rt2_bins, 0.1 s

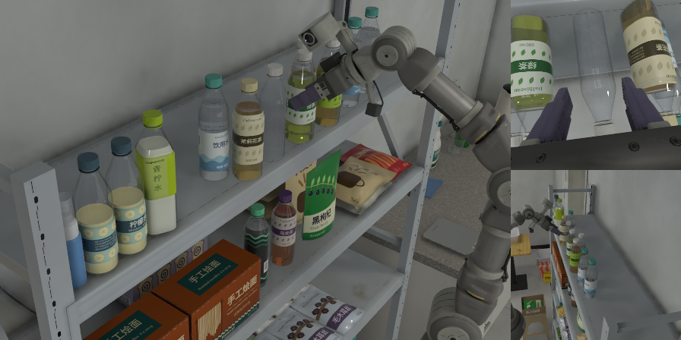R 421 57 1928, 76 11 -64, -14 99 0, 62. Camera -264 1122 2520, 52 -68 -52, -79 -62 3

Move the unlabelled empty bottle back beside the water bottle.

0 129 128 135 128 128 128 87
